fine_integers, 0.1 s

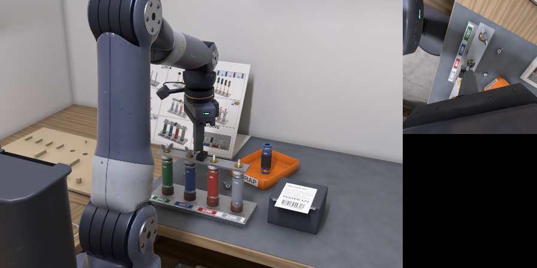R 431 12 167, 0 1 -100, 76 65 1, 0. Camera -504 -400 652, 84 36 -41, 40 -92 1
43053,1159,16668,13230,28490,105,0

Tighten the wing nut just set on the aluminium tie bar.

41072,1646,16631,13207,28527,45,0
